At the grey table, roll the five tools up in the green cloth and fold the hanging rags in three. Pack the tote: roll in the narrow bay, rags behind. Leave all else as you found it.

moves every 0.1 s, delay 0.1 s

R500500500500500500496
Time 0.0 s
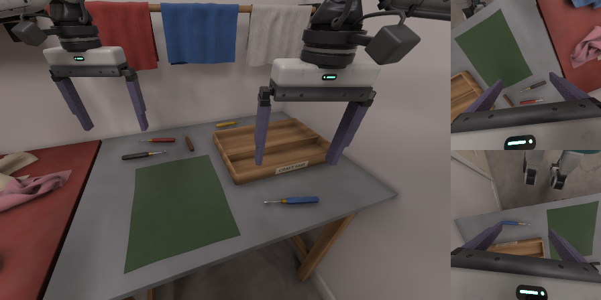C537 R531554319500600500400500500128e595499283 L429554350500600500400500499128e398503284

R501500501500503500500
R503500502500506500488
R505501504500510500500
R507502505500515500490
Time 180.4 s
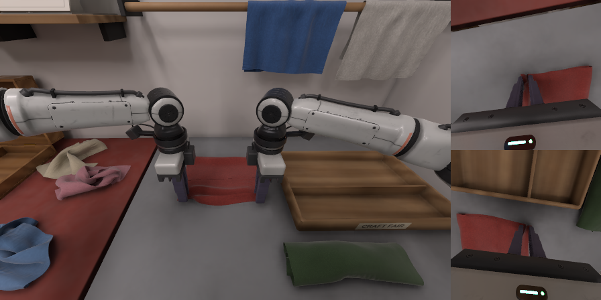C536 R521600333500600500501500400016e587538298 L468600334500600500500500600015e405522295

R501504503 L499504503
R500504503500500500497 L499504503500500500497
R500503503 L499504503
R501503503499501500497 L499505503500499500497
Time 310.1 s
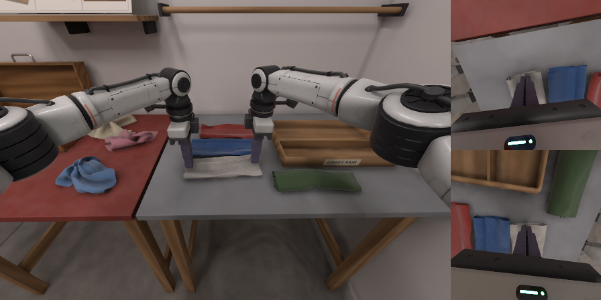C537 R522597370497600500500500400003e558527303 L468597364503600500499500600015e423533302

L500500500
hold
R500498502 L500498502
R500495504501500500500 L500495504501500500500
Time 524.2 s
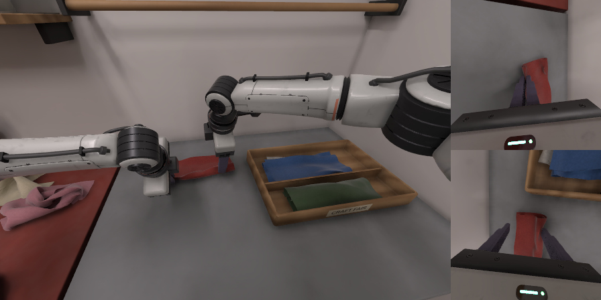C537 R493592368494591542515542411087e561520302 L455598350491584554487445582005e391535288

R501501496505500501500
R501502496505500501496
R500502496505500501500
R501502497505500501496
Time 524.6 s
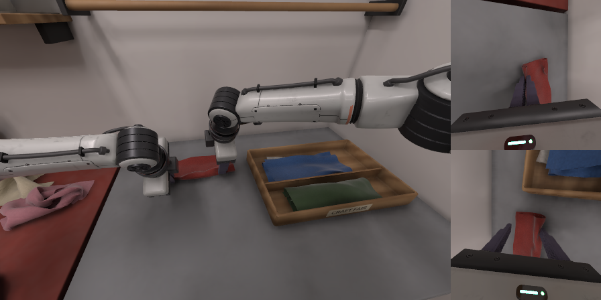C537 R493592366492587548514549414079e564519301 L455598349491584554487445582005e390535288

R501502497504500501500e504494498
R500502497503500501496e502494498
R500503497502500500500e502498499
R500502498501500500496e502501500
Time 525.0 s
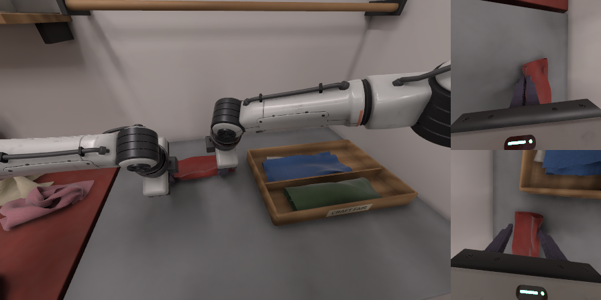C537 R493593365491584553514554417071e566517301 L455598350491584554487445582005e390535288

hold
R500500500500500500496
hold
R500500500500500500496
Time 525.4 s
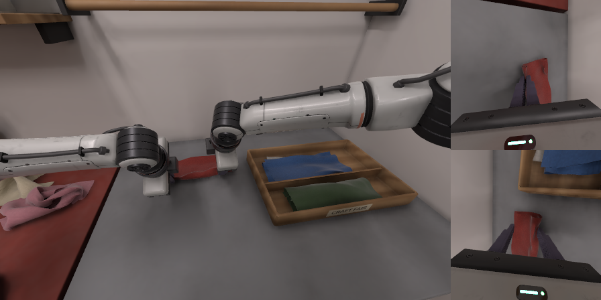C537 R493593364491584554513555417063e566517301 L455598349491584554487445582005e390535288

hold
R500500500500500500496
hold
R500500501500500500497
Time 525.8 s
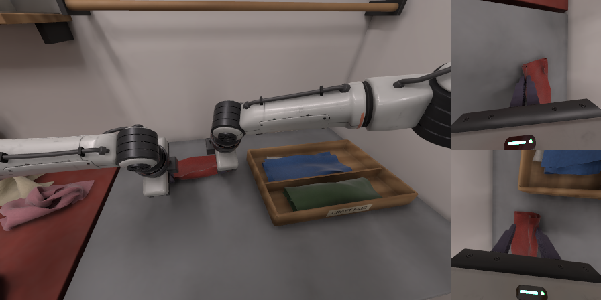C537 R493593364491584554513555417055e566517301 L455598349491584554487445582005e390535288

hold
R500501500
hold
R500501500500500500496
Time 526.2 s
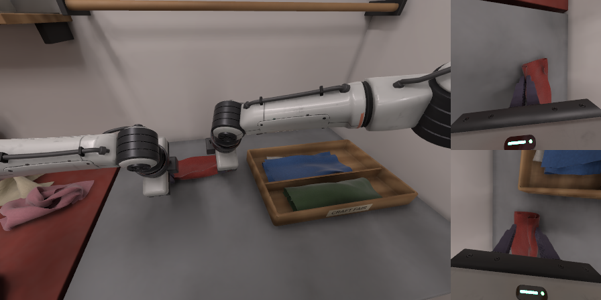C537 R493594364491584554513555417052e566517301 L455598349491584554487445582005e390535288

R501501500
R501502499500500500496
R501503497
R501504496500500500496
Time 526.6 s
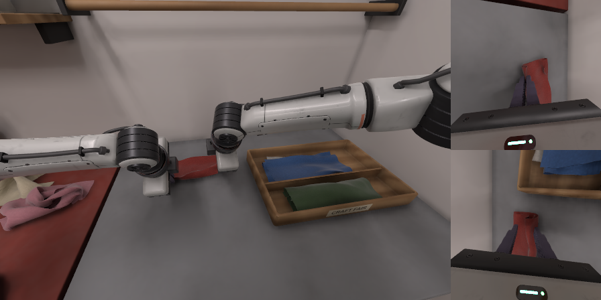C537 R493594364491584554513555417044e567517301 L455598349491584554487445582005e390535288

R501505496
R501505496500500500496
R501504496
R501503495500500499496
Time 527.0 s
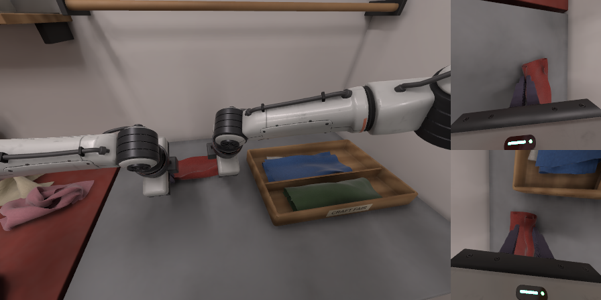C537 R494596362491584554513555417036e567518301 L455598349491584554487445582005e390535288

R501503495
R500503496500499500496
R500504495
R501504495499500500496
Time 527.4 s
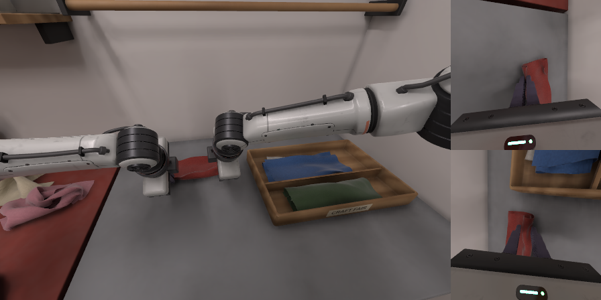C537 R494597360491583555514555418028e568518301 L455598350491584554487445582005e390535288

hold
R500503498499500500496
hold
R500502500499500500496
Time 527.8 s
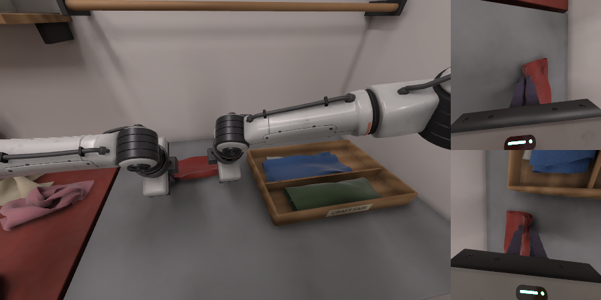C537 R494597359491584554514555418019e568518301 L455598350491584554487445582005e390535288

hold
R500501501500500500496
hold
R500500500500500500497
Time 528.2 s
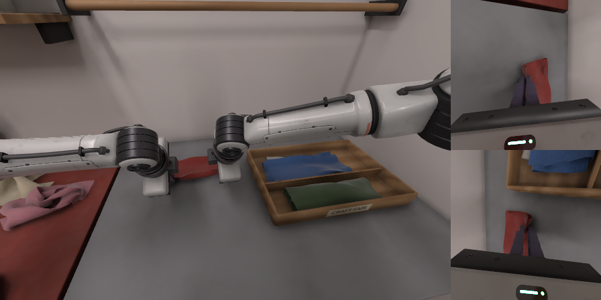C537 R494598359491584554514554417010e568518301 L455598349491584554487445582005e390535288

hold
R500499501500500500497
hold
hold
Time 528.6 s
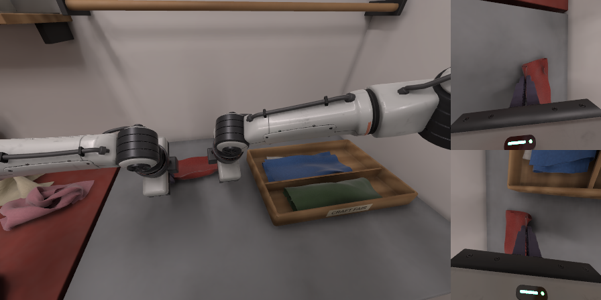C537 R494597359491584554514555418004e568518301 L455598350491583554487445582005e390535288

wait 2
R500502499500500500506 L500500500
R500498499499500500500 L500496501498500500500
R501493499497500499500 L500491501497500499500
R501487500496501499500 L500486502496500499500
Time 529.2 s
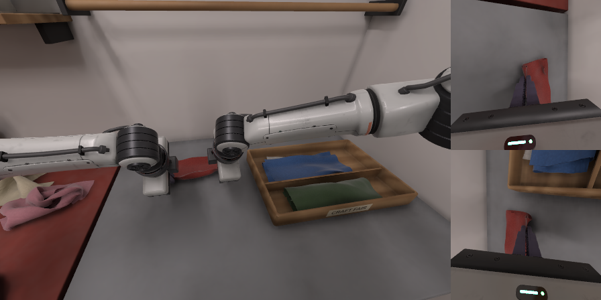C537 R494597359491584554514555418003e569518301 L455597350491584553487446583004e391535288

R500482500496501499500 L500482503496499499500
R499481500496500499500 L500481503495500499500e503487501
R500481500495500499500 L499481503495500500500
R500481500495500499500 L499482503495500500500
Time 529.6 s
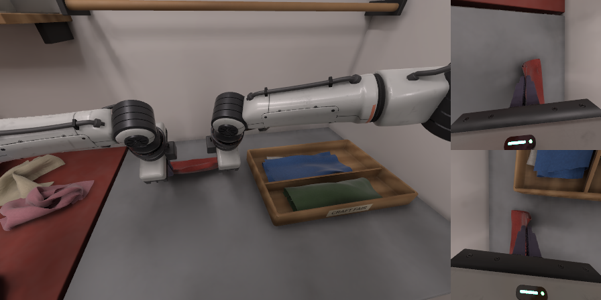C537 R494590359492587549514549414004e568515300 L455590350492588548485452586004e391530288

R500482500495500499500 L499482503495500499500
R499482501495500499500e494492498 L499481503495500499500
R499481502495500499500e493493498 L499481503495500498500
R500481502495500499500e493494498 L499482503495500498500
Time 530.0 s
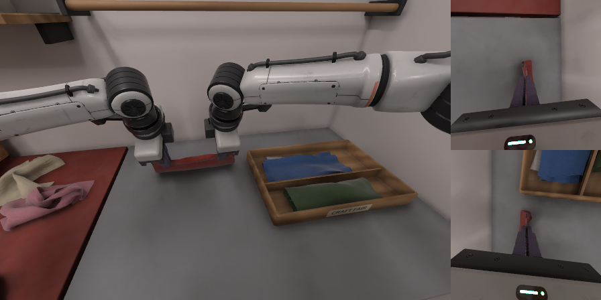C537 R494581359494591541515541410004e565511299 L455581352494592540485460590004e393526289

R500482501495500500500e493495499 L500482504496501497500
R500481501496500500500e494493498 L500481503497501497500
R501481501497500499500e493494498 L500481502497500498500
R502481501497500499500 L502481501497500498500
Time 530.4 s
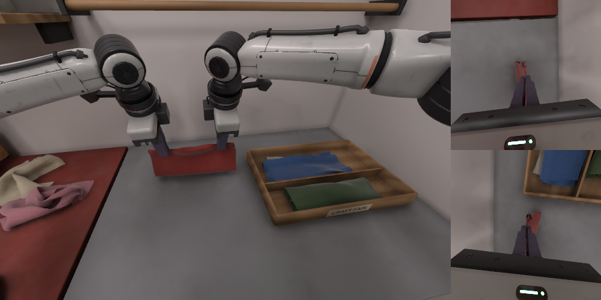C537 R494572360494594534515535407004e562509298 L454573353498594534484466593004e395522289

R503482501 L503482501498501498500
R504484501499500500500 L504483502499501498500
R503486501499500500500 L504485501
R503490501 L503490501
